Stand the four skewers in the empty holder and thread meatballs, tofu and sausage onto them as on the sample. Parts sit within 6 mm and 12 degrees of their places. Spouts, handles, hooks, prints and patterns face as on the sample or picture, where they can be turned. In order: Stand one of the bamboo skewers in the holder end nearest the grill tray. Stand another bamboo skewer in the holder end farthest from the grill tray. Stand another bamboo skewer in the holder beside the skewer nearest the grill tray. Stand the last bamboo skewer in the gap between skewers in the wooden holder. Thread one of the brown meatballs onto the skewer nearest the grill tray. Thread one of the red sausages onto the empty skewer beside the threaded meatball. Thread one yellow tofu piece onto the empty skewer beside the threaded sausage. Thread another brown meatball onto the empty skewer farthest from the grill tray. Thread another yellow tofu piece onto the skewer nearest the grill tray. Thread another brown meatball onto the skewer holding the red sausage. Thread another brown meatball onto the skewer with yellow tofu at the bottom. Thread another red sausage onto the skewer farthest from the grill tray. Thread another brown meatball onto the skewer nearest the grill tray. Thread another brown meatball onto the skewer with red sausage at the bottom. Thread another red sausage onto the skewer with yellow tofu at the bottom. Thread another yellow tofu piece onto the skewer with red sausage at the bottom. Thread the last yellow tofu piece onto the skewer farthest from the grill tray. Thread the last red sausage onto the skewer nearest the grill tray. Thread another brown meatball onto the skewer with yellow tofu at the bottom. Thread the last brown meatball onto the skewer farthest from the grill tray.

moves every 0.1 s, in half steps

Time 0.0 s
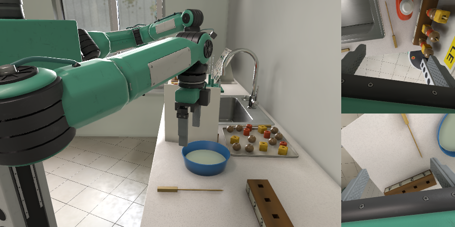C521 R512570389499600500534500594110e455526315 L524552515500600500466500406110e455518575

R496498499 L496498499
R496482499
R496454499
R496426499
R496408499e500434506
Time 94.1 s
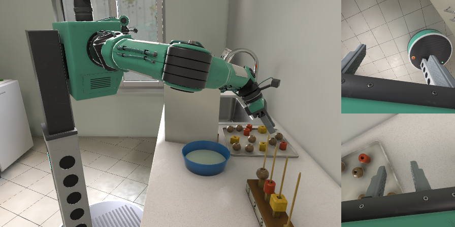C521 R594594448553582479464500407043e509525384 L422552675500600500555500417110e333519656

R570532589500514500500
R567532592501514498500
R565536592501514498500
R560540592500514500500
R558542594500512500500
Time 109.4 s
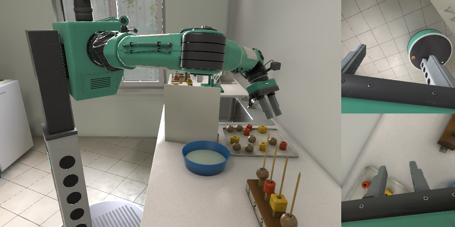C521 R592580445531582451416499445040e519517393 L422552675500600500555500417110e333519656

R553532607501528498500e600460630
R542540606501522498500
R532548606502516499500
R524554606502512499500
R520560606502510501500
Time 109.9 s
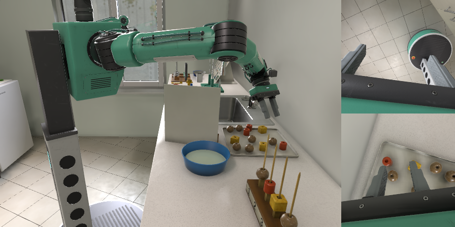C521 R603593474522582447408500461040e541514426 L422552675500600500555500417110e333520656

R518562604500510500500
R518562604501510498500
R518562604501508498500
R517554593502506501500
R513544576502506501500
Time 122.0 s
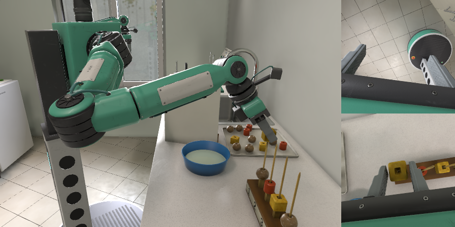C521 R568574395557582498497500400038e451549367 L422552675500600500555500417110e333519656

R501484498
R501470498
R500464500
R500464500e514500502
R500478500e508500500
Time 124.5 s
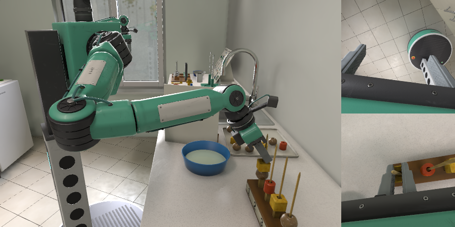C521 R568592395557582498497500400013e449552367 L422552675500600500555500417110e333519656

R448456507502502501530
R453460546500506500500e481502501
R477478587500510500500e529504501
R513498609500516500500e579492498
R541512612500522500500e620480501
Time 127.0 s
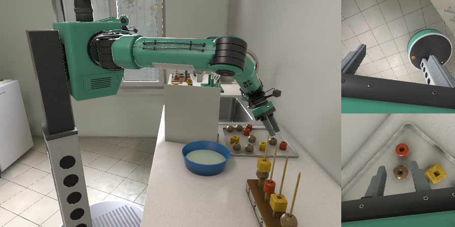C521 R610611475542582461433499426043e541524425 L422552676500600500555500417110e333519656

hold
hold
R499498498
hold
R499510498501500498497
R499536498501500498496
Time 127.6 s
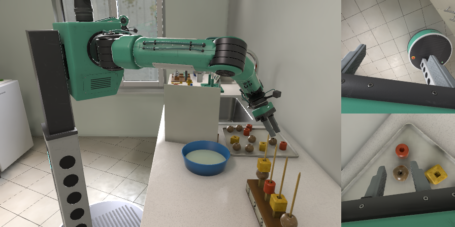C521 R610613474543582461433500426039e541524425 L422552675500600500555500417110e333519656

R497552497
R498548499500500500497e508518523
R498532499e507508520
R498514499502500501497e504508509
R499504498e501502504
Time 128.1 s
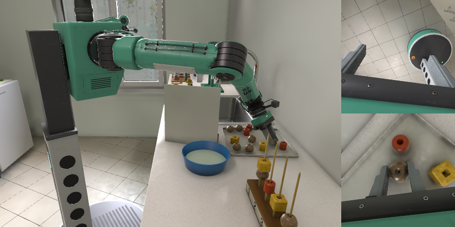C521 R610623474542582461433499426033e543528429 L422553675500600500555500417110e333519656

R499500498500500500497e501504504 Le503500505
hold
hold
hold
R498498499500500500497
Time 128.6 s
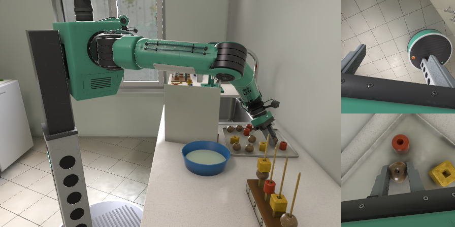C521 R610623474542582461433499426029e543528429 L422552675500600500555500417110e333520656

R499498498500500500496
R496498499
hold
hold
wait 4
R498464499
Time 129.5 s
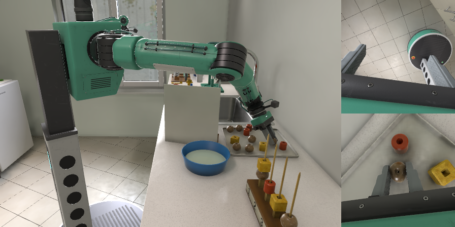C521 R609623475542582461433499426027e543528429 L422552675500600500555500417110e333520656

R497428497500498500500
R492402483501494498500
R485394463500490500500e470460434
R473404437500484500500e452468409
R466418419500478500500e433482391
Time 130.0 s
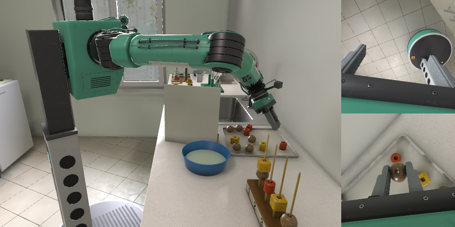C521 R607599468545582465439500421027e535520413 L422552676500600500555500417110e333519656

R460430407500476500500e417500383
R459432404500476500500
R457436406500478500500
R455438405500478500500
R451440402500480500500
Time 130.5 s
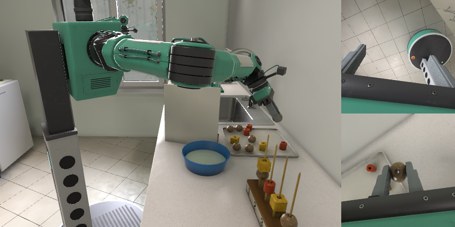C521 R595581443552582476458500409027e509525383 L422552675500600500555500417110e333519656

R448446399499484502500
R446450399499484502500e392554447
R445452401498484499500e391558457
R444456398500486500500e389556465
R442460398500486500500e391546473
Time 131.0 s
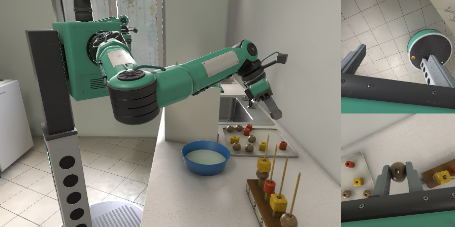C521 R581568416555582484472500404027e478539369 L422552675500600500555500417110e333519656

R440468397500484500500e393544482
R436478396498482499500e391540488
R433494400498480499500e393538497
R432508404500478500500e396536504
R441514416500478500500e411530508
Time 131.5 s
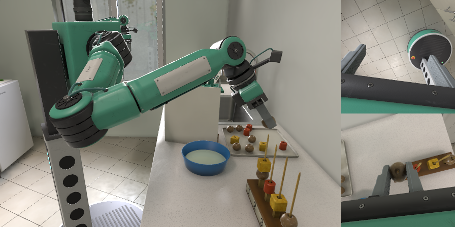C521 R564564390557582494489501401027e449550367 L422552675500600500555500417110e333519656

R451516433500482500500e433524509
R472508464
R491502487
hold
hold
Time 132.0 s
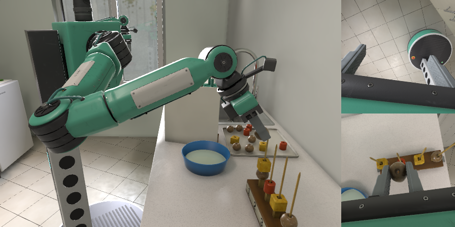C521 R558566381557582499497501400027e440553368 L422552675500600500555500417110e333519656

hold
hold
R517500498
R538500498
R546500498
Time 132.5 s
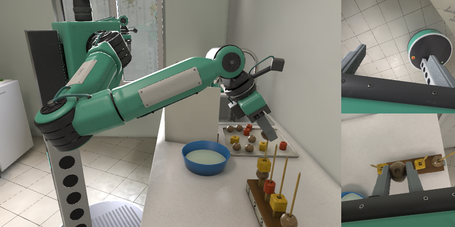C521 R563566381557582499497501400027e443552368 L422552675500600500555500417110e333519656

R542502499498502499500
R525508498
R507514498e506506502
R496518499e497512503
R496520499
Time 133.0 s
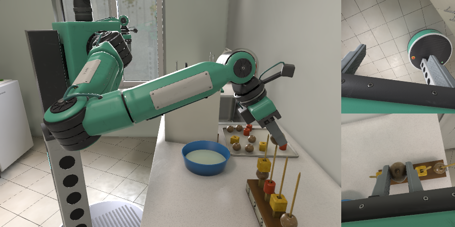C521 R568570380557582498496500400027e448551367 L422552675500600500555500417110e333519656

R498522499
R498522499
hold
hold
R499500498
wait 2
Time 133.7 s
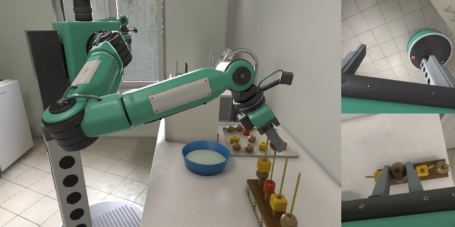C521 R568574380557582498496500400027e447552368 L422552675500600500555500417110e333519656

hold
R498500499502500501513
hold
R498498499500500500500
hold
R499490498
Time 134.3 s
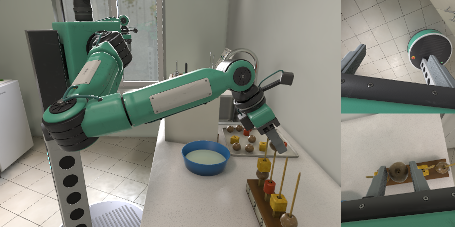C521 R568574381557582498496500400040e447551368 L422552675500600500555500417110e333519656

R499476498
R498464499e511496499
R498460499e513496499
R500470500e511496499
hold
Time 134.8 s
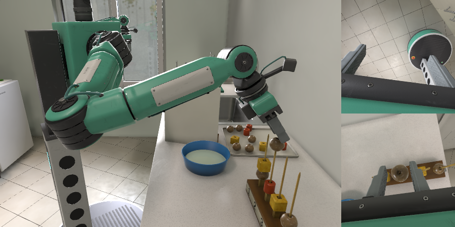C521 R568566381557582498496500400040e449550367 L422552675500600500555500417110e333519656

R499496498
hold
R496498499500500500473
hold
hold
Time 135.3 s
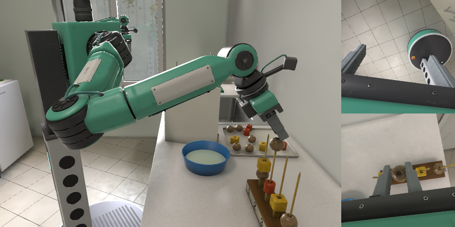C521 R568566381557582498496500400014e449550367 L422552675500600500555500417110e333519656

hold
R499514498
R499540498
R499560498e484516504
R497568497e488516505
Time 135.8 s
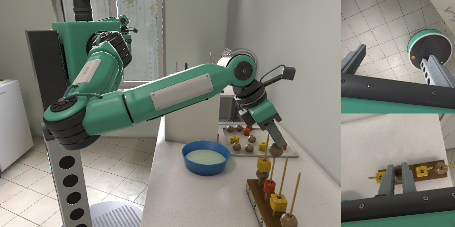C521 R568573381557582498496500400013e448551367 L422552675500600500555500417110e333519656

R499574498e488516505
R499576498e488518505
R498568499e490516506
R498552499e495512505
R499532498
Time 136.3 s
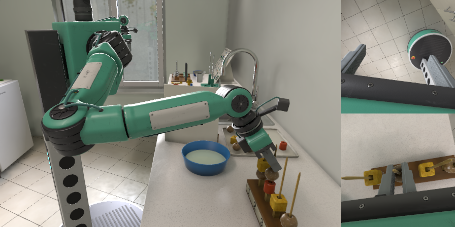C521 R568590380557582498496500400013e445555369 L422552675500600500555500417110e333519656

R499514498
hold
hold
hold
R471478499
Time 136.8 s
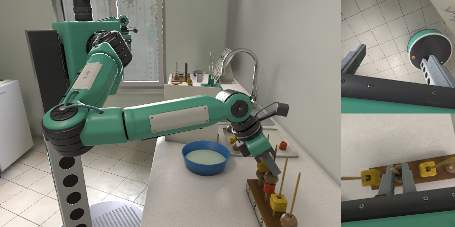C521 R568592380557582498496500400013e445556369 L422552675500600500555500417110e333519656

R447454507500500500530
R443448545500496500500e460498502
R456456588500494500500e485498500
R476470614500492500500e511494497
R493480628500486500500e533492494
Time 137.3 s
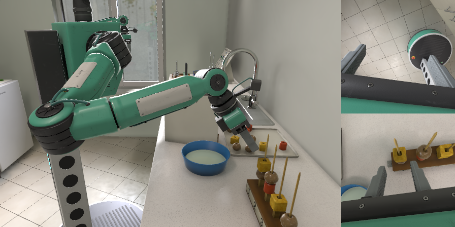C521 R557581400557582501501500400043e439554369 L422552675500600500555500417110e333519656

R509486633500478500500e559490495
R522486630502468501500e578484494
R535488627502458501500e592476495
R544492625502450501500e603470500
R550500623500444500500e612464507
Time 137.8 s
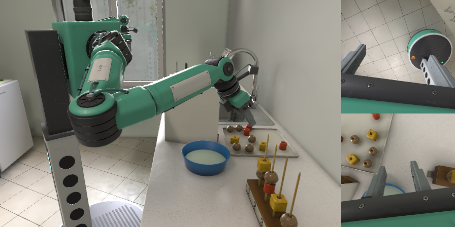C521 R566579434553582521536500407043e460549367 L422552675500600500555500417110e333519656

R551514619500442500500e611456511
R552532615502444501500e609452516
R550550608502448499500e611450527
R547564597501452498500e613434536
R543576590501454498500e616420545
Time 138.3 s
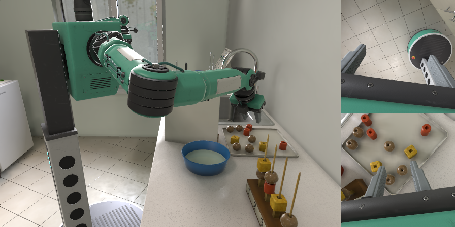C521 R579591463537583543575500434043e490535373 L422552675500600500555500417110e333519656

R541584587500456500500
R538586584500460500500
R535574571501466498500
R527560555502472499500
R515534531502484499500
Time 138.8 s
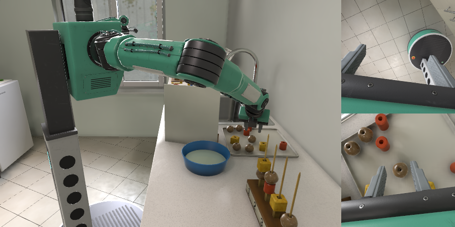C521 R588611483521582553592501461043e518524391 L422552675500600500555500417110e333519656

hold
hold
hold
R498524499500500500497e510510511 Le503498503
R500550500498498499496e516518519
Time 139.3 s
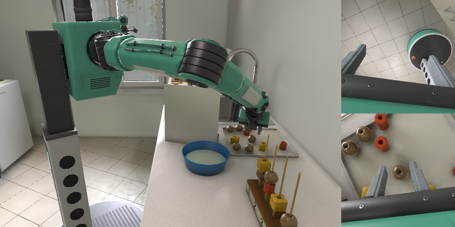C521 R588615483521582553593501462039e520524393 L422552675500600500555500417110e333520656

R498554499e516518519
R501538498500500500497
R497522497
R497508497500502500497
hold
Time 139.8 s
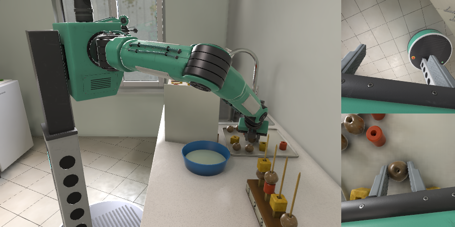C521 R588622483521582553592500462033e522527396 L422552675500600500555500417110e333520656

R498498499500500500497
hold
hold
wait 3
R498496499500498500500
R498486499
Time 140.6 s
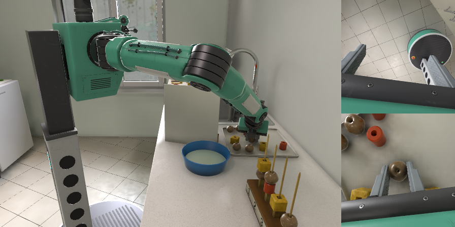C521 R588622483521582553593501463030e522527396 L422552675500600500555500417110e333520656

R500460500
R499432498
R493408478500504500500
R488396451500510500500
R481404423502516501500
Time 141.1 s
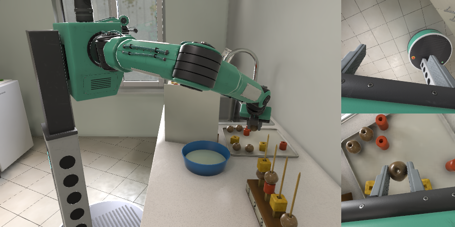C521 R587604478522582552592500460030e513526387 L422552675500600500555500417110e333520656

R476422401502522501500
R473434390500526500500
R471436389500528500500
R469438389500532500500
R466440386500536500500e393526459
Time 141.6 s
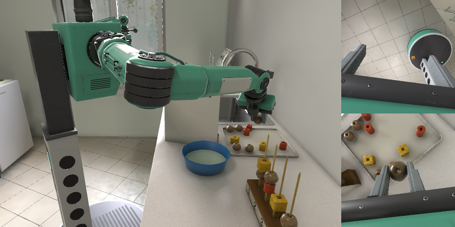C521 R581585450535582545579501439030e486530371 L422552675500600500555500417110e333520656

R462444386500540500500e397526469
R460444386500542500500e401518476
R458446385500544500500e407516484
R456448385500546500500e408514488
R457454381500546500500e415512494
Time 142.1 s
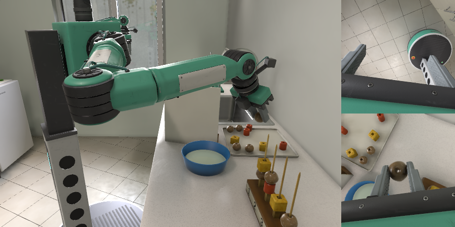C521 R571572422548582531553501415030e458536365 L422552675500600500555500417110e333519656

R460460378499542502500e422504496
R463470372499542502500e428504500
R468482372500540500500e437502502
R473496369498536499500e448500503
R476508370498532499500e453504504
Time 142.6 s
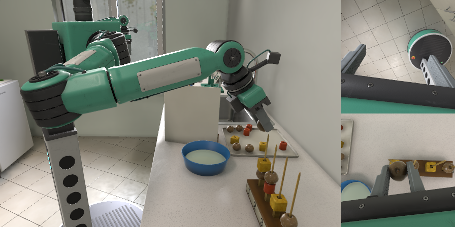C521 R561564385556582508513501401030e439537365 L422553675500600500555500417110e333519656

R481510385500526500500e470506504
R487510410500520500500e481504503
R491508446500512500500
hold
R498498499498502499500
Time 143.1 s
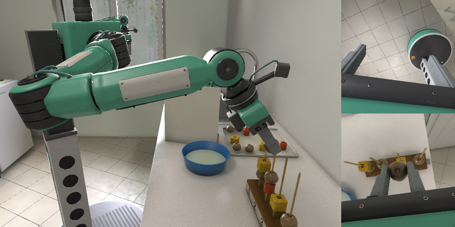C521 R558567366557582500498501400030e434538366 L422552675500600500555500417110e333519656

hold
hold
R517498498
R536500497
R546502498500502500500
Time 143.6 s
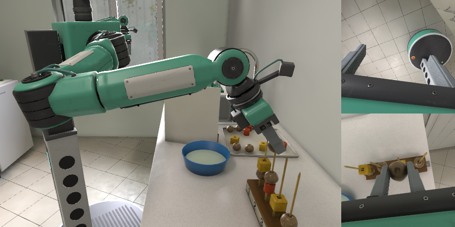C521 R561566366557582499498500400030e438537365 L422552675500600500555500417110e333519656

R542502499
R525508500
R506514500
R496518499
R496518499e498510501
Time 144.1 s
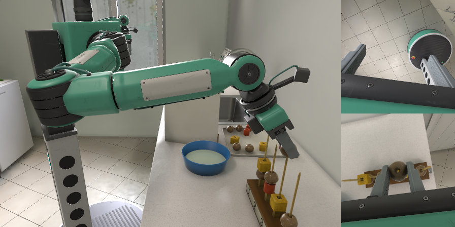C521 R567570366557582498497500400030e443536365 L422552675500600500555500417110e333519656

R498522499e498512501
R498522499e498510501
hold
hold
R499500498
hold
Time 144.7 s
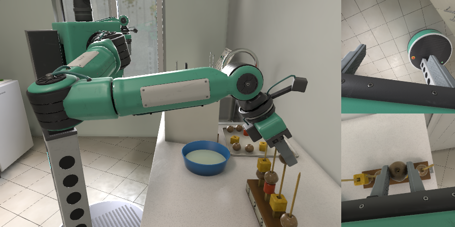C521 R567574366557582498497500400030e443538365 L422552675500600500555500417110e333519656

R498500499500500500510
hold
hold
hold
R498496499
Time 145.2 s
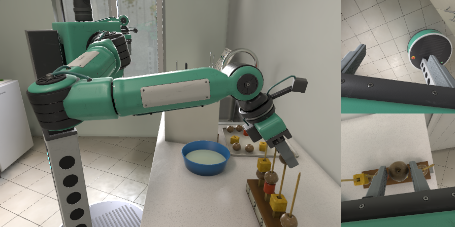C521 R567574366557582498497500400040e443538365 L422552675500600500555500417110e333519656

R501482498
R502468499
R502462499
R500464500
R500476500
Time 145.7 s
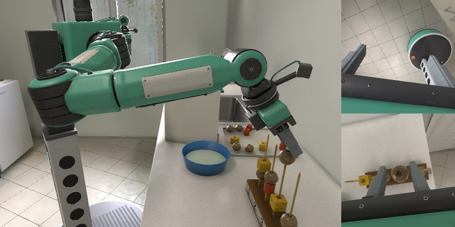C521 R568566366557582498497500400040e444536364 L422552675500600500555500417110e333519656

hold
hold
R498500499500500500473
hold
R496498499
